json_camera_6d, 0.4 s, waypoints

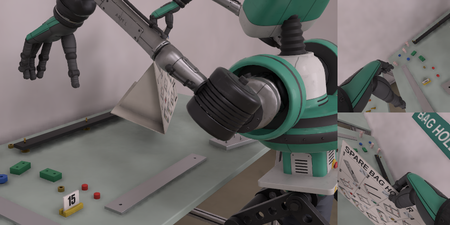R -29 -258 1569, -4 95 30, -100 -1 -9, 0, tips 16 39 124, 22 52 125, 5 50 123, -12 47 121, -27 49 108. L -234 -73 920, -5 96 29, 83 20 -52, 96, tips 15 10 124, 21 -103 125, 4 -104 125, -12 -104 122, -27 -100 104. Base. Camera 569, 4 -95 -30
{"right": {"position": [-0.029, -0.258, 1.569], "rotation": [0.081, 0.301, -0.950, -0.996, -0.014, -0.089], "gripper": 0.000, "thumb": [0.016, 0.039, 0.124], "index": [0.022, 0.052, 0.125], "middle": [0.005, 0.050, 0.123], "ring": [-0.012, 0.047, 0.121], "little": [-0.027, 0.049, 0.108]}, "left": {"position": [-0.234, -0.073, 0.920], "rotation": [0.557, -0.216, 0.802, 0.829, 0.203, -0.522], "gripper": 0.096, "thumb": [0.015, 0.010, 0.124], "index": [0.021, -0.103, 0.125], "middle": [0.004, -0.104, 0.125], "ring": [-0.012, -0.104, 0.122], "little": [-0.027, -0.100, 0.104]}, "base": [0.000, 0.000, 0.000]}

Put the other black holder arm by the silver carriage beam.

{"right": {"position": [-0.024, -0.236, 1.594], "rotation": [0.084, 0.303, -0.949, -0.996, -0.012, -0.092], "gripper": 0.000, "thumb": [0.018, 0.073, 0.106], "index": [0.019, 0.032, 0.116], "middle": [0.005, 0.043, 0.119], "ring": [-0.012, 0.043, 0.118], "little": [-0.026, 0.049, 0.109]}, "left": {"position": [-0.234, -0.073, 0.920], "rotation": [0.557, -0.215, 0.802, 0.829, 0.203, -0.522], "gripper": 0.096, "thumb": [0.015, 0.010, 0.124], "index": [0.021, -0.103, 0.126], "middle": [0.004, -0.103, 0.125], "ring": [-0.012, -0.104, 0.122], "little": [-0.028, -0.103, 0.103]}, "base": [0.000, 0.000, 0.000]}
